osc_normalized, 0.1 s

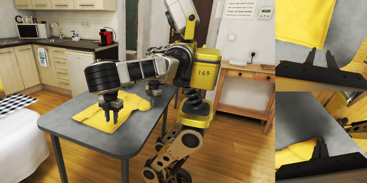R 209 -79 15, 0 0 -100, -82 57 0, 3. L 313 254 69, 0 0 -100, -100 4 0, 34. Base. Camera -72 853 545, 35 -84 -41, -92 -39 2

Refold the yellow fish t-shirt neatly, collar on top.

[0.000, 0.000, 0.000, 0.000, 0.000, 0.000, 1.00, 0.000, 0.004, 0.001, -0.002, 0.000, 0.005, 0.38, 0.000, 0.000, 0.000]
